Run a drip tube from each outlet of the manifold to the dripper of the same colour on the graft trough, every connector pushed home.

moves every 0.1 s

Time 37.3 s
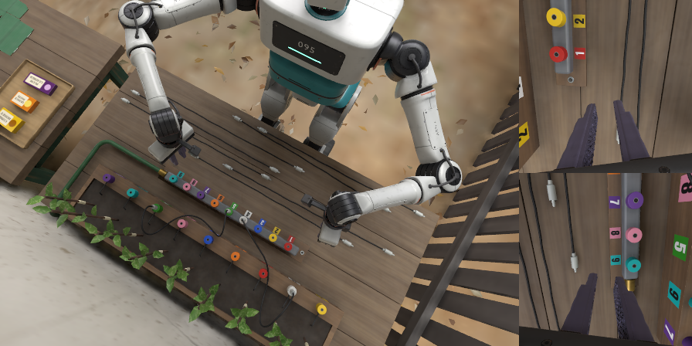C577 R424731318483599498436488424025e412662390 L542735257503599485535513593024e609686290

R507510512513493509500 L527506492498507482500e497479494
R507511512513493509500 L526507493498506482500e494481494
R508515513513494508500 L529511491499506483500e497484496
R509522516512494508500 L534517489499506485500e502491499
R509529515509495506500 L532524489499504489500e506502502
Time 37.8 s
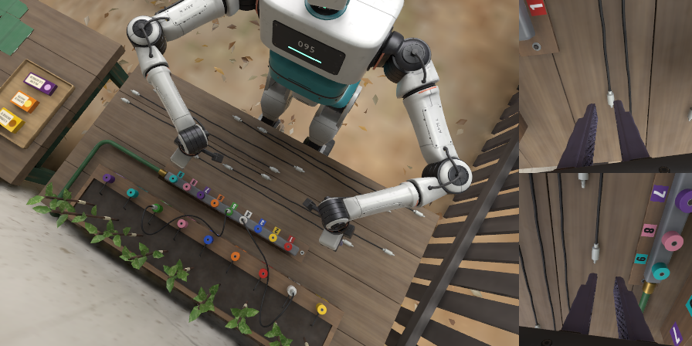C577 R428739325467592518447498415025e418664379 L558740251532592480549502587024e608677288

R507533511505498503500 L524530492500502494500
R504527506 L514525496500501498500
R501514503500500500500 L506512498
hold
L499500500
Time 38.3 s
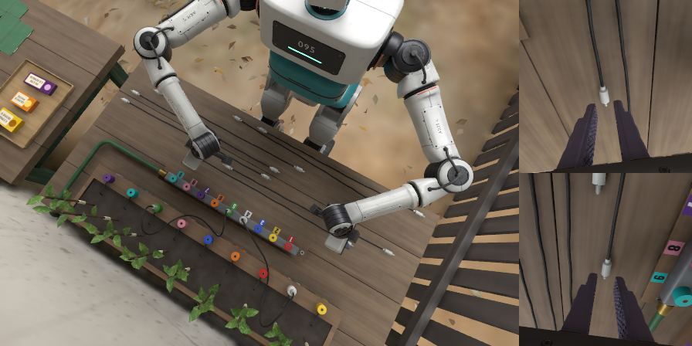C577 R430750328463590522449500414025e420669377 L565750249537591479551500586024e611680289

hold
hold
R500508500 L500508500
R500516500 L501516500
R500518500 L501519500
R500516500 L500516500
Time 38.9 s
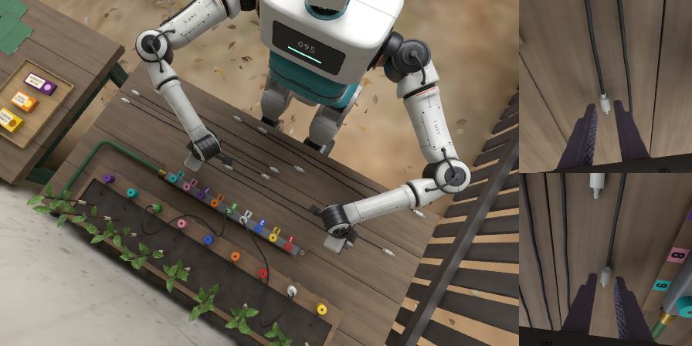C577 R430755328464591522449500414025e420672377 L565755249537591479551500586024e610682290

R501512500 L500512500
R500508500 L500508500
L500504500
hold
hold
R500500499500500500476 L500500500500500500476
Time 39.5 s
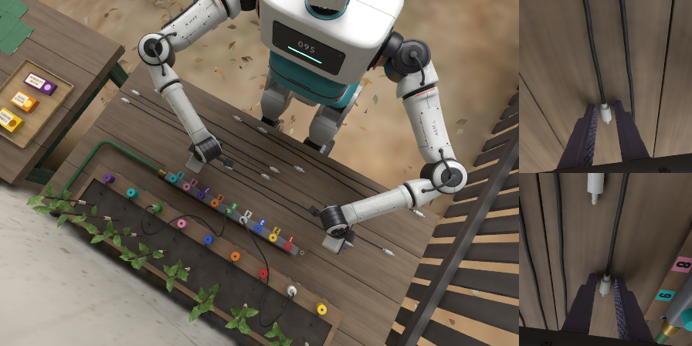C577 R430759328464591522449500414025e421674376 L565759249537591479551500586024e610684290

hold
hold
hold
hold
hold
R501496499 L499496500
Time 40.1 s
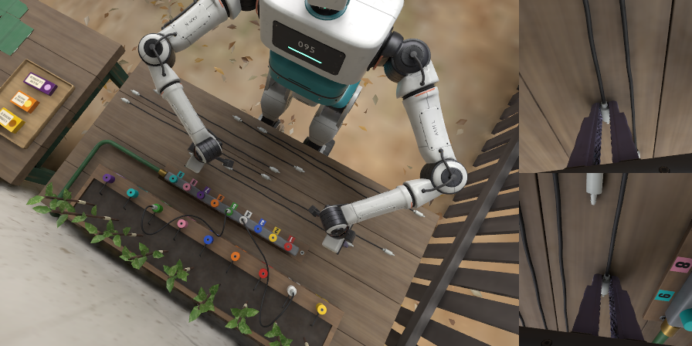C577 R430759328464591522449500414012e421674376 L565759249537591479551500586011e610684290

R504488498 L496488502
R508477493498500499500 L493478503500499502500
R511467488497501498500 L490471503501498504500
R514461484495503495500 L488468503502497507500
R516460480491505493500 L487470502502496511500
